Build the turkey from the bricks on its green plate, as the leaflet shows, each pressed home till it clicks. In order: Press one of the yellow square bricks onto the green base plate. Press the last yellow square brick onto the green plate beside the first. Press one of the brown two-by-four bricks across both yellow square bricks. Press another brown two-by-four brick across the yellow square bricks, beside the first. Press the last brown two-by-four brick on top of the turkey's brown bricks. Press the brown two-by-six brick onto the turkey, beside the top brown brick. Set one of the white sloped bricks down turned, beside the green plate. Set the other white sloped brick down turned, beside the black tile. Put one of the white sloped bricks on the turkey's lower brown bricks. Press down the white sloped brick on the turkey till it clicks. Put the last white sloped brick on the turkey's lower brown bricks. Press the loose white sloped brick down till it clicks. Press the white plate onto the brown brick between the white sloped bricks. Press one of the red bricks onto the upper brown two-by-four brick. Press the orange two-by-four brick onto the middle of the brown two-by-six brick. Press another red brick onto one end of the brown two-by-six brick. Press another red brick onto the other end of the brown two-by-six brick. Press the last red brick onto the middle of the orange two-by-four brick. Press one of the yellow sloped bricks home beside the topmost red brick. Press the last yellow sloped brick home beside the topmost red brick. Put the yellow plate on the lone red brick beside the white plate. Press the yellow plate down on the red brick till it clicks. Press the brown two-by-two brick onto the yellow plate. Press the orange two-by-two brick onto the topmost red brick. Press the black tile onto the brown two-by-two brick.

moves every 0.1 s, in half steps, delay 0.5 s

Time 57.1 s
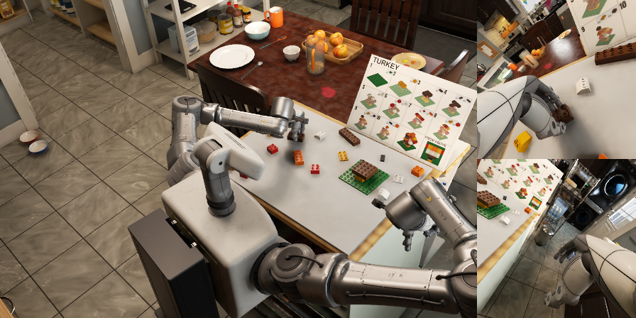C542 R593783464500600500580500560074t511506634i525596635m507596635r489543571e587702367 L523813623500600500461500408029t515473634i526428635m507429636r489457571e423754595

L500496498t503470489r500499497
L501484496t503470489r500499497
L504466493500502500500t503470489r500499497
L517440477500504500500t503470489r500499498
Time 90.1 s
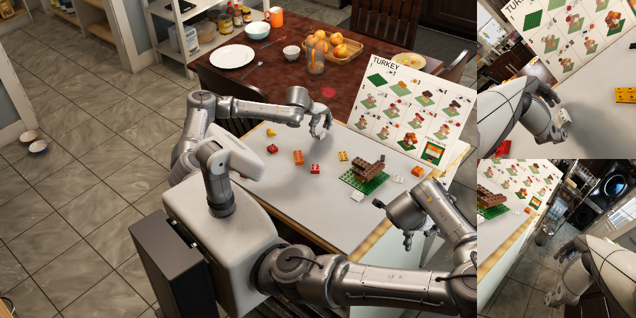C542 R594783464500600500580500560074t511506634i525596635m507596635r489543571e587703367 L545809622500600499426499433054t513484634i525414636m507414635r489457571e437752597

Lt501485495i499508497m499509496r500500497
Lt503473490i498513495m499513494
Lt503471489i498514496m499513494r500500497
Lt503470490i498515496m500514495r500500497
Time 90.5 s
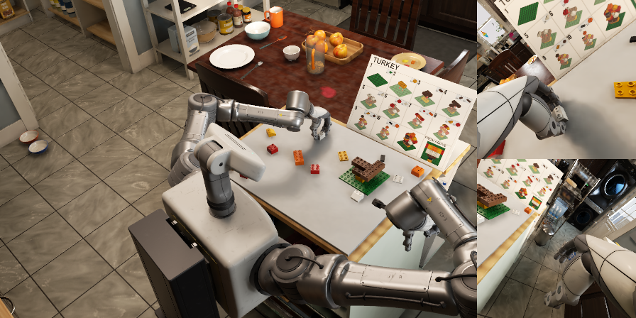C542 R594783464500600500580500560074t511506634i525596635m507596635r489543571e587703367 L545814622499600499426499433029t515472634i526428635m507427635r489457571e437754597

Lt503471490r500500497
Lt502471490r500500497
Lt502471490r500499497
L498496498t502471490r500499497
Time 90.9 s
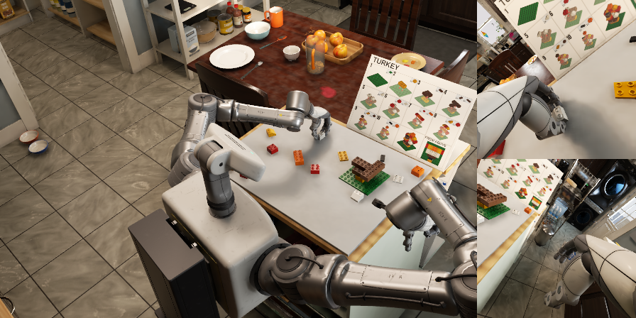C542 R594783464500600500580500560074t511506634i525596635m507596635r489543571e587703367 L545814622499600499425499433026t515472634i525429635m507429635r489457569e437754597

L501486496500502500500t502471490r500499497
L505472495500506500500t502471490
L515464485500520500500t502471490r500499498
L528464471500538500500t502471490
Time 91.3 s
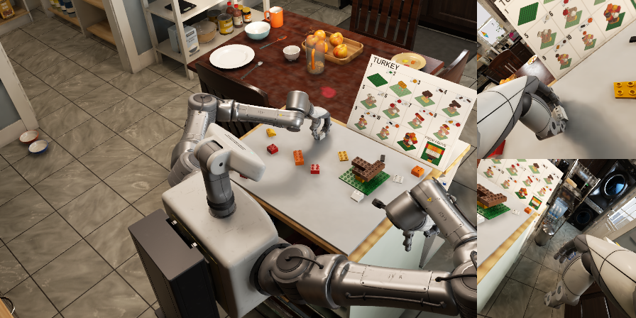C542 R594783464500600500580500560074t511506634i525596635m507596635r489543571e587703367 L545814622500600499425499433026t515471634i525429635m507429635r489457565e437754597

L543476458500556500500t502471490r500498499
L553490450500566500500t502471490
L560498447498572500500t502471490
L560498447498572500500t502471490
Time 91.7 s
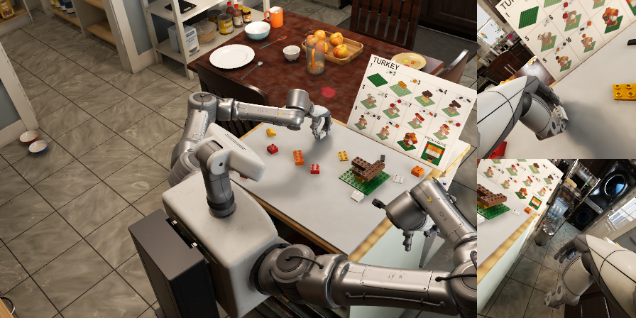C542 R594783464500600500580500560074t511506634i525596635m507596635r489543571e587703367 L546812622500600499424499435026t515471634i525429635m507429635r489455562e438753597

L560496447498572500500t502471490
L558496444498572498500t502471490
L558496444500572498500t502471490
L558498444500574500500t502471490
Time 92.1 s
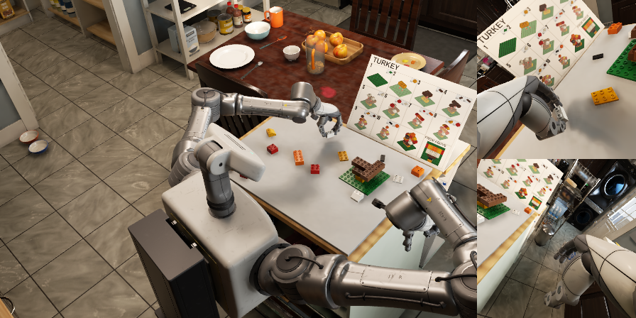C542 R594783464500600500580500560074t511506634i525596635m507596635r489543571e587703367 L555807614499600500405499468026t515471634i525429635m507429635r489453560e443749597

L555500448500570500500t502471490
L550504453500562500500t502471490
L536516464500546500500t502471490
L519528477500528500500t502471490
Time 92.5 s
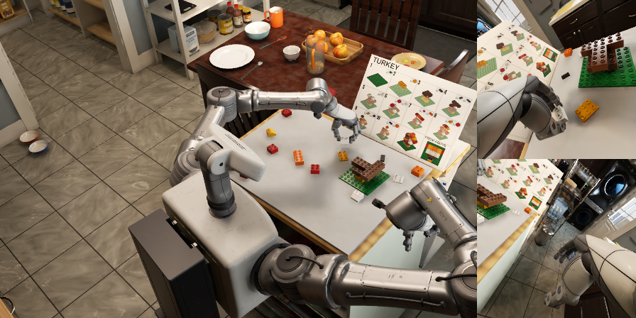C542 R594783464500600500580500560074t511506634i525596635m507596635r489543571e587703367 L568807602499600500402499521026t515471634i525429635m507429635r489453560e458749595

L506526491500512500500t502471490
L498518498t502471490
L496510499t502471490
L496506499502500500500t502471490
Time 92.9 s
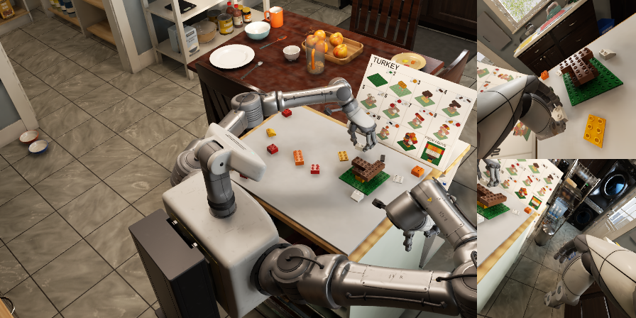C542 R594783464500600500580500560074t511506634i525596635m507596635r489543571e587703367 L581808592499600500425500567026t515471634i525429635m507429635r489453560e480752586

L498502500t502471490
L498500500t502471490
Lt502471490
Lt502471490
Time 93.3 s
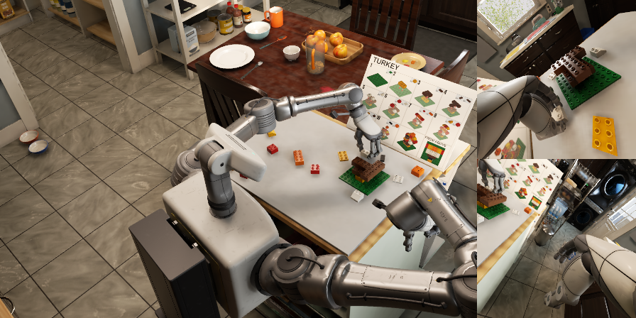C542 R594783464500600500580500560074t511506634i525596635m507596635r489543571e587703367 L584813589499600499435500576026t515471634i525429635m507429635r489453560e488755581

Lt502471490i498514496
Lt502471490
Lt502471490
Lt502471490
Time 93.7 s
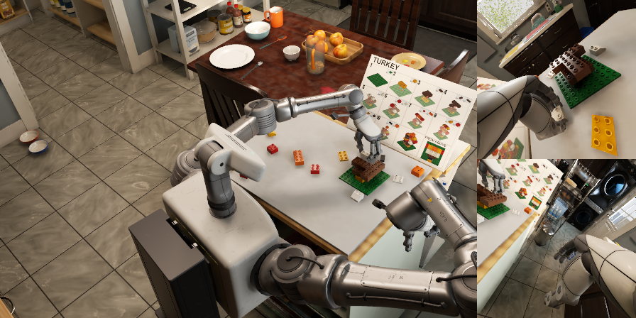C542 R594783464500600500580500560074t511506634i525596635m507596635r489543571e587703367 L584814589499600500435499576026t515471634i525429635m507429635r489453560e489755581

Lt502471490
Lt502471490
Lt501485496i499507498m499508497
Lt500501500i500501500m500501500
L498498498i500499500m500499500
hold
L498492498t500499500i500499500m500499500e511488496
L498478500t500500499i500498500m500499500e509484498
L498454500t499504500i500495500m500495500e508480500
L496430497t499507500i500492500m500490500r500502505e504468503
L495412493t499506500m500493500e497456505
L491410484t500502500r500501506
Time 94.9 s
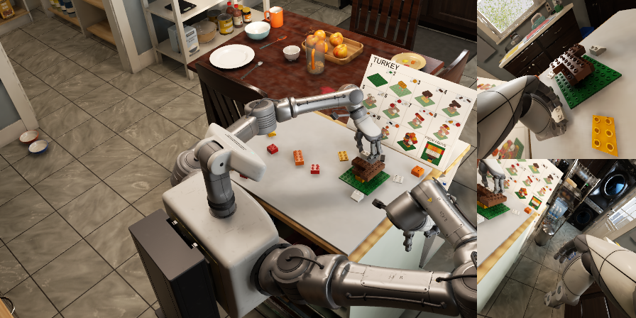C542 R594783464500600500580500560074t511506634i525596635m507596635r489543571e587703367 L584814589499600500435499576030t515474634i526428635m507428635r489453560e489755581

L488424471r500501506
L484448458m499500500r500501505
L484474460r500501504
L487496473498500500500
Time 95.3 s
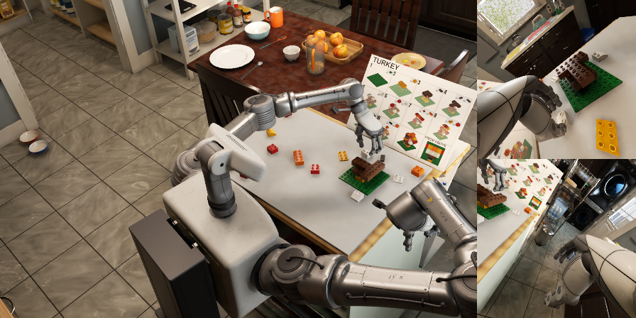C542 R594783464500600500580500560074t511506634i525596635m507596635r489543571e586703367 L584805588499600500435499576039t514477634i526423635m507422635r489454561e488750582

L493504486
hold
hold
hold
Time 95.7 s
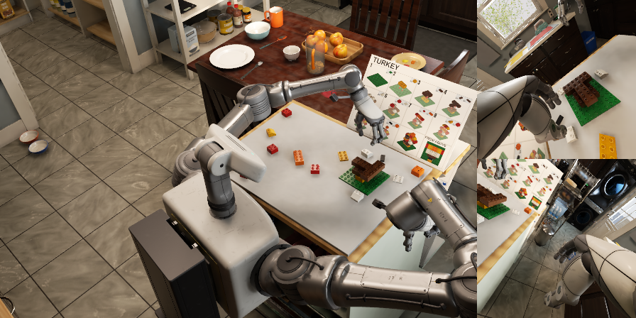C542 R594783464500600500580500560074t511506634i525596635m507596635r489543571e586703367 L582790583499600501435499576044t514479634i526419635m507419635r489456569e483743586

hold
hold
hold
L496498501
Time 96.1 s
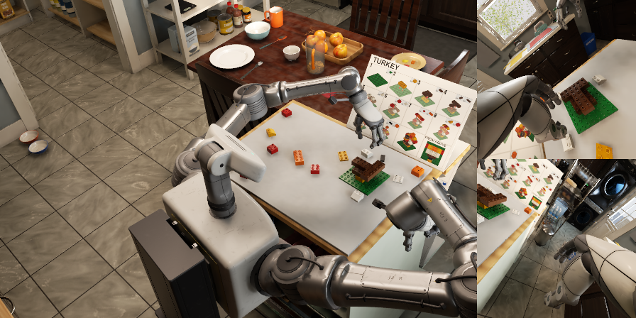C542 R594783464500600500580500560074t511506634i525596635m507596635r489543571e586703367 L581790579499600500435499576044t514479634i526419635m506419635r489456571e481743587

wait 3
Lt500501501i500498501m500501500
Lt499507502i498491502m499510496
Lt497518502i495480502m499524478
Lt496524499i494478499m500531458
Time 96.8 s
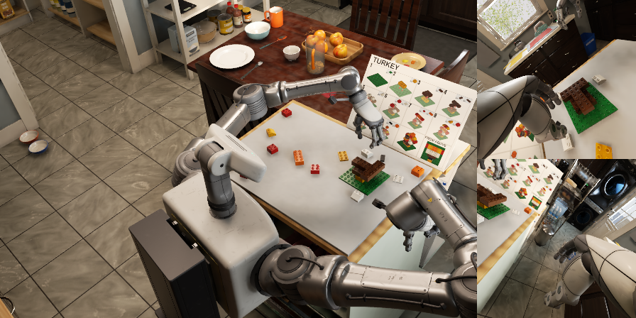C542 R594783464500600500580500560074t511506634i525596635m507596635r489543571e586703367 L581790579499600500435499576044t514479634i526419635m506419635r489456571e481743587

Lt497523497i494480496m501521453
Li495488496m501509473
Li497494498m501501488
Lm500500496
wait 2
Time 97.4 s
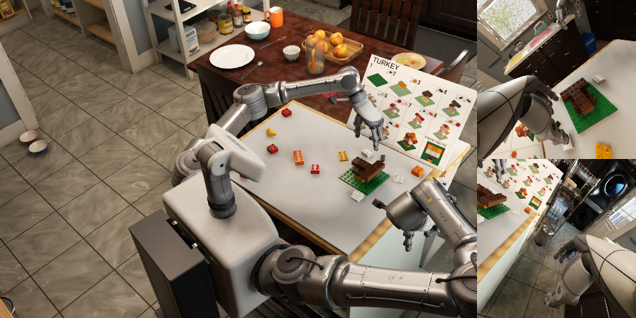C542 R594783464500600500580500560074t511506634i525596635m507596635r489543571e586703367 L581790579499600500435499576058t511496636i521399638m505445611r489456571e481743587

hold
hold
hold
hold
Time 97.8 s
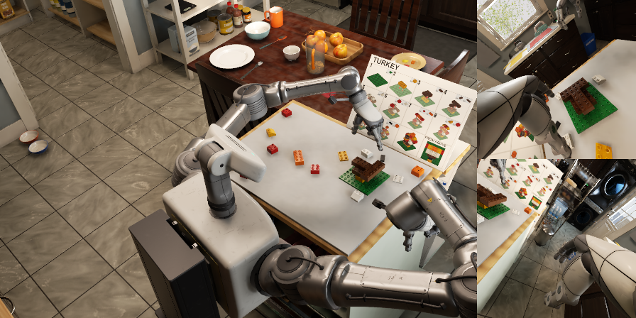C542 R594783464500600500580500560074t511506634i525596635m507596635r489543571e586703367 L581790579499600500435499576073t509510633i517388634m507453582r489456571e481743587

L495488493t501497501i500503501
L492480480t501493501i500509501
L483484454500498498500t502490501i500512501
L474496427t502489500i500512500e469498514
L465516403500496500500t502490500i500511498e469502514
L459536390500496500500t502490497i500510495
L460558386498496500500t502490493i499510491
L463570392498496498500t503490491i500509491
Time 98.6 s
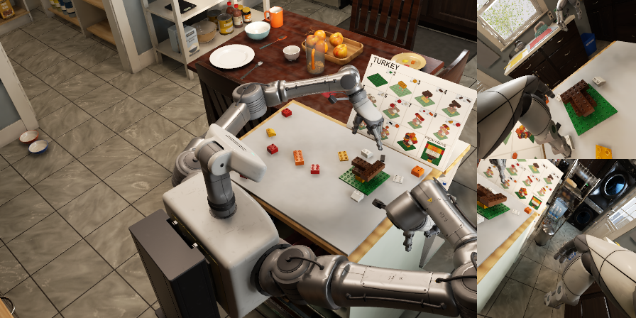C542 R594783464500600500580500560074t511506634i525596635m507596635r489543571e586703367 L580788577499600500435499576069t509507634i516392635m506453581r489456571e480742587

L470572416498496500500t502490491i500510494
L479560443t502490495i501510498
L488538469t502491497i501509499
L492520488t501494499
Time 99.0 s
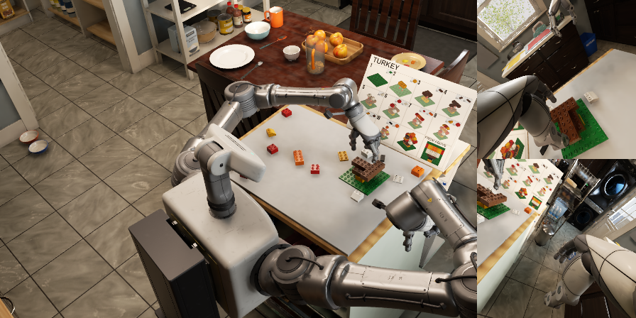C542 R594783464500600500580500560074t511506634i525596635m507596635r489543571e586703367 L574791558500600501433499574046t511493633i517409633m506453581r489456571e473743591

L496506499t501496500
Lt500497500
Lt499503500i500504499
L498498500t500497498i502509497m500500497r500500497
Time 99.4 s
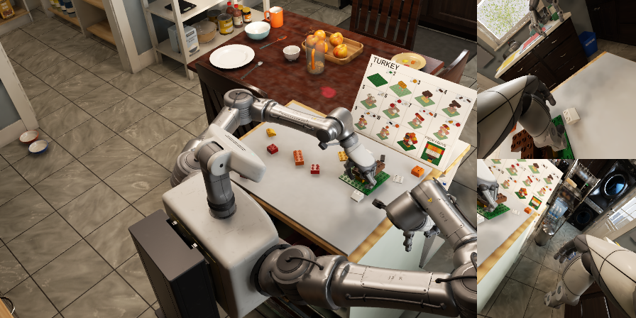C542 R594783464500600500580500560074t511506634i525596635m507596635r489543571e586703367 L568805540500600501431499572026t515480623i517422624m506453581r489456571e471751591

Lt500499500i500501500m501500500r500501500
L498498500500500498500t500493499i500502499m500500499r500500499
Lt500499501i499495502m500500502r500500502
hold
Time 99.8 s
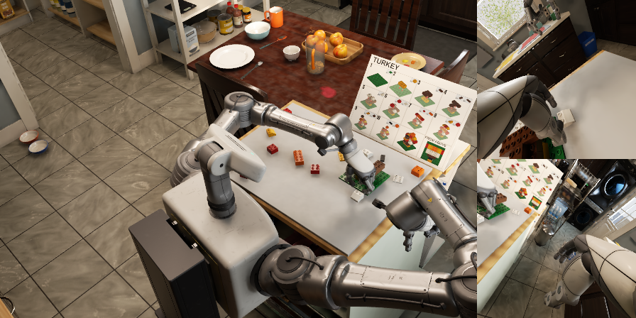C542 R594783464500600500580500560074t511506634i525596635m507596635r489543571e587703367 L567808538500600500431500572017t516473622i517426624m506453580r489456571e470753591

Lr500500501
hold
L498500500
L498506500
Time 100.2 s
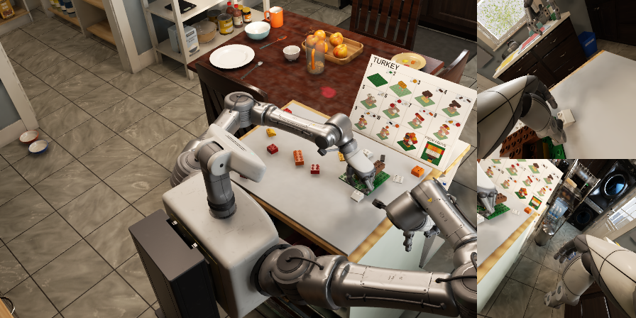C542 R594783464500600500580500560074t511506634i525596635m507596635r489543571e586703367 L568808538500600500431500572014t516471621i518430623m507453579r489457570e470753591

L498512500500500502500
L498514500
L498514500
L498512500
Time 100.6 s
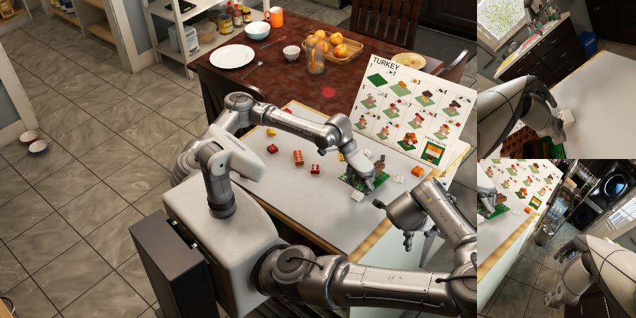C542 R594783464500600500580500560074t511506634i525596635m507596635r489543571e586703367 L568808538501600500431500572015t516471622i518427624m507453580r489457571e470753591

L496508499
hold
L498500500
hold
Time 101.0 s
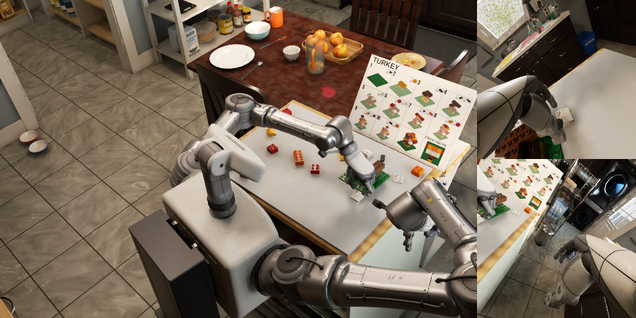C542 R594783464500600500580500560074t511506634i525596635m507596635r489543571e586703367 L568811538499600500431500572015t516471622i518427624m507453580r489457571e471754590

hold
hold
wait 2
Lt500497500i500504500
Lt501495500i501505500
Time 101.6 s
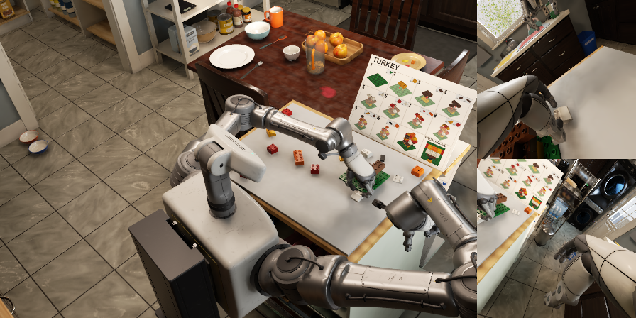C542 R594783464500600500580500560074t511506634i525596635m507596635r489543571e586703367 L568813538500600500431500572015t516471622i518427624m507453580r489457571e471755590

Li501505500
Lt501495500i501506500
Lt500499500i500502499
Lt500496499i500504498m500500498r500500499
Lt501493497i501507496m500500496r500500497
Lt501492498i501508497r500500497
Lt501492498m500500497r500500497
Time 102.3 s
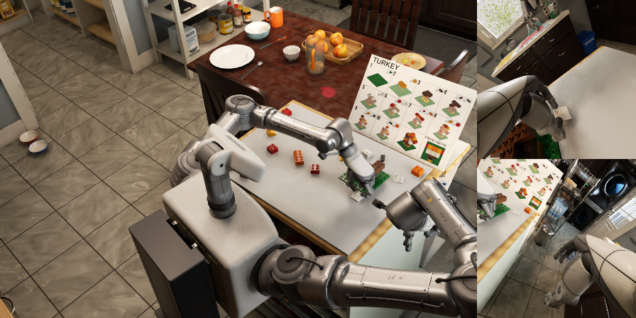C542 R594783464500600500580500560074t511506634i525596635m507596635r489543571e586703367 L568813538500600500431500572009t517468622i518431624m507453580r489457571e471755590

Lt501492498m500500497r500500497
Lt501494498i501505498m500500497r500500497
Lt500496499i500504499m500500497r500500497
Lm500499497r500499498
L498494500m500499499
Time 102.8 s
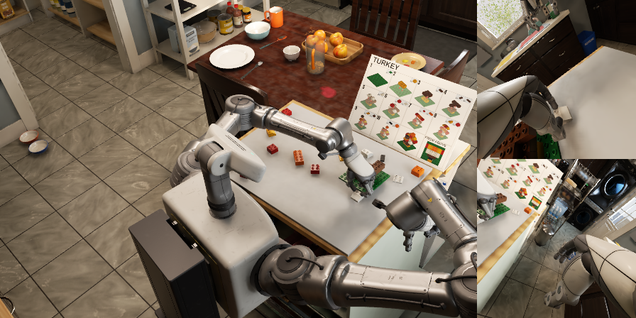C542 R594783464500600500580500560074t511506634i525596635m507596635r489543571e586703367 L568813538500600500431500572008t517467622i518433624m507453577r489456569e471755590

L498486500
L498470500e502480502
L496452501e504470503
L496440507e504466503
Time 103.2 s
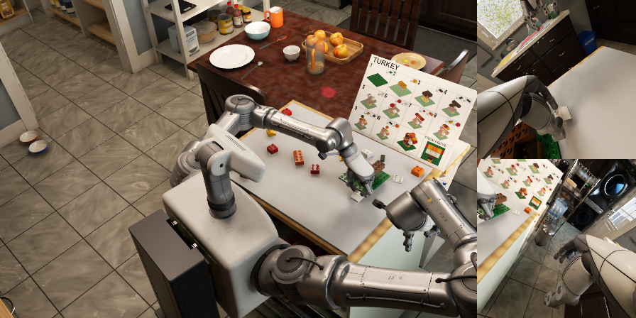C542 R594783464500600500580500560074t511506634i525596635m507596635r489543571e586703367 L568813538500600500431500572008t517467622i518433624m507453573r489456565e471755590

L500436518e499466504
L503440533e497470504
L506446552e493472505
L508462563e495478503
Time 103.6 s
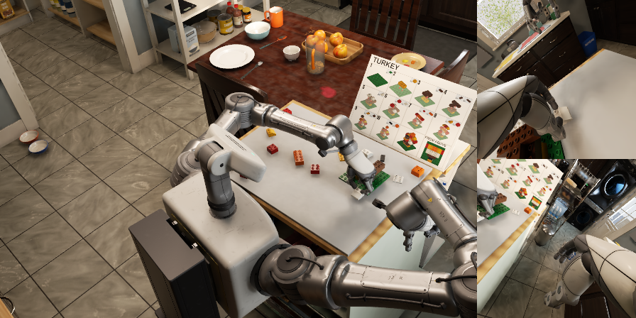C542 R594783464500600500580500560074t511506634i525596635m507596635r489543571e587703367 L568808538500600500431500572009t517467623i518433624m507452572r489456564e471753590

L508482563500500498500
L506500550
L501514533500500500500t500496499i501504498m500500501r500500501
L501524516t500496499
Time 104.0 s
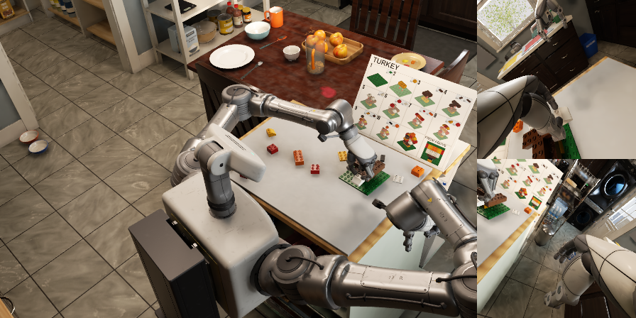C542 R594783464500600500580500560074t511506634i525596635m507596635r489543571e587703367 L568795544500600500431500572009t517467623i518433624m507452572r489456564e470746592

L499530506t500496499
L498526502t500496499
L496518499t500496499
L496508499
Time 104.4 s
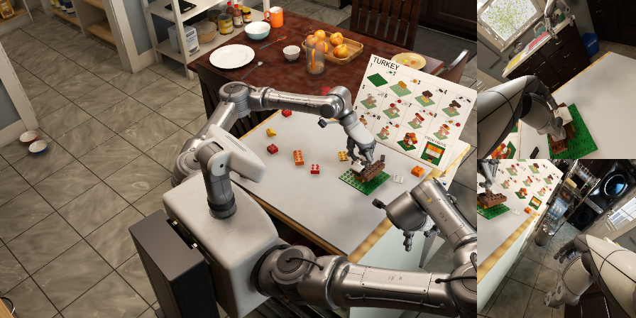C542 R594783464500600500580500560074t511506634i525596635m507596635r489543571e586703367 L570793556501600500431500572009t517467623i518433624m507452572r489456564e468743592

hold
hold
hold
hold
